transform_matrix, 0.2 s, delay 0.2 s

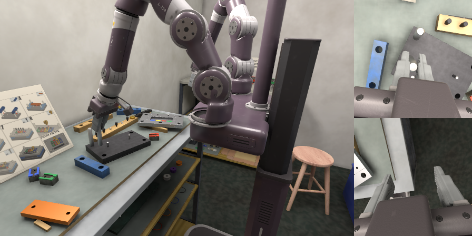R 338 -373 197, 29 1 -96, 1 -100 -1, 70. L 458 255 136, 44 -2 -90, -3 -100 0, 15. Base. Camera -111 785 462, 40 -84 -36, -90 -44 3
right matrix: 0.956 0.006 0.294 0.338 0.002 -1.000 0.011 -0.373 0.294 -0.009 -0.956 0.197; gripper: 0.070
left matrix: 0.896 -0.030 0.442 0.458 -0.025 -1.000 -0.017 0.255 0.442 0.004 -0.897 0.136; gripper: 0.015
base: 0.000 0.000 0.000

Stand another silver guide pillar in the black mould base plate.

right matrix: 0.956 0.006 0.294 0.337 0.003 -1.000 0.010 -0.373 0.294 -0.009 -0.956 0.197
left matrix: 0.901 -0.046 0.432 0.424 -0.041 -0.999 -0.022 0.279 0.432 0.003 -0.902 0.128; gripper: 0.008
